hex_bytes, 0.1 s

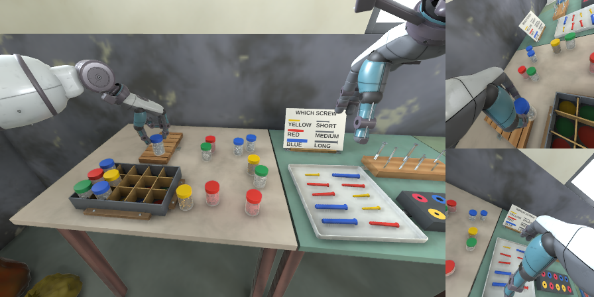R 269 150 341, 0 100 0, 32 0 95, 119, tips 21 -14 152, 30 130 154, 6 130 155. L -244 321 565, 0 100 0, -77 0 -64, 22, tips 22 -27 153, 23 -86 155, 9 -54 80. Camera 455, 0 55 84, 100 0 0

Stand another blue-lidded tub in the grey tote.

8018008008008008000008008008008008008008008008007EB9087D4800800800EEF800800800800800800800800800
